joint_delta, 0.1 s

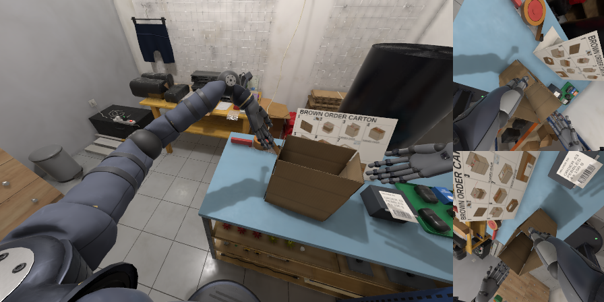R joints 61 67 -40 87 120 -83 114, 551 -295 1125, 16 99 -4, 14 -7 -99, 28, tips 55 104 75, 26 140 101, 4 153 102, -18 145 97, -40 122 85. L joints 75 24 -55 77 105 -77 125, 592 -32 1123, -15 -99 -4, -15 -2 99, 28, tips 55 -104 74, 27 -143 97, 4 -150 106, -17 -145 98, -40 -122 86. Torso joints 681. Base. Head 17 43. Camera 130 24 1398, 70 22 -68, 30 -96 0

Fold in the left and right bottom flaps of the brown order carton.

R511484497473498478482500t500500500i500503496m500500501r500500500 L497506498517491513521499t500500500i500501501m500501500r500500500 B500500500 E500500
